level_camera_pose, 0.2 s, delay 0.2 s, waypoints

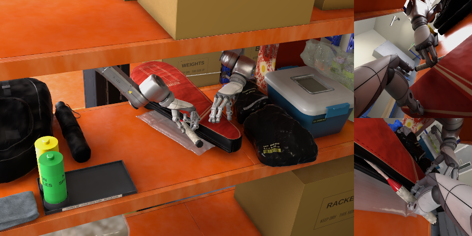R 88 992 1424, 20 95 -23, 91 -9 40, 19, tips 17 41 134, 26 76 135, 7 76 135, -11 46 60. L 219 943 1441, -7 91 -40, 61 36 70, 102, tips 9 8 133, 24 -108 136, 6 -113 135, -11 -114 131. Base. Camera 1064, 3 55 83, 100 -5 0
R522748606520595477591491540019t500500500i500500500m500500500r500500500 L555736610493591460561536570102t500500500i500500500m500500500r500500500 B500500500

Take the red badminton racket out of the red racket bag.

R522748606520595477591491541005t506542476i497477492m499479491r500498502 L552736623498595469539529587103t500502500i500495498m500498500r500501500
